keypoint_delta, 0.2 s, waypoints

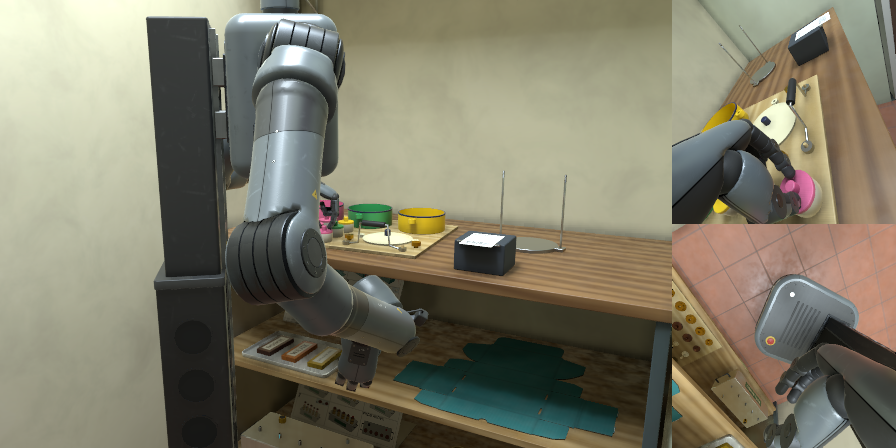R 47 493 1035, 0 36 93, -24 91 -34, 35, tips 17 21 124, 26 72 125, 6 73 124, -15 73 121. L -35 344 1589, 0 100 -1, -100 0 1, 7, tips 17 -30 124, 25 -62 125, 6 -44 75, -13 -40 66. Base. Camera 1244, 0 21 98, 100 1 0

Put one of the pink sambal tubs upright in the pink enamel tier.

R500500500499504498501496502t500500500i500500500m500500500r500500500 L499502501506500499495500500t500496500i499506500m500500499r500500500 B500500500
